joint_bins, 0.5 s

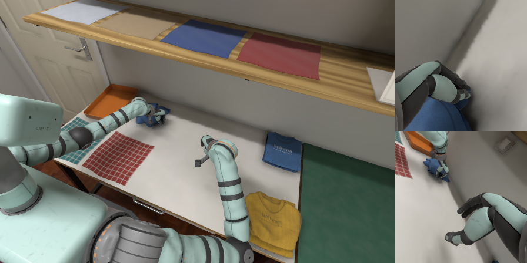R joints 26 48 -2 121 87 -90 29, 486 -241 987, 17 12 -98, 80 56 20, 44, tips 13 11 104, 18 68 106, 4 68 105. L joints 60 11 -19 46 46 -61 13, 687 82 830, 6 -3 -100, -91 41 -7, 0, tips 12 -32 105, 18 -42 105, 4 -41 105. Torso joints 251. Base. Camera 3 -369 1641, 64 22 -74, 38 -93 5

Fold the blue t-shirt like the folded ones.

121 131 136 129 132 132 121 139 128 128 128 128 128 128 128 128 128 130 126 129 147 124 110 146 0 128 128 128 128 128 128 128 128 128 128 128 128 128
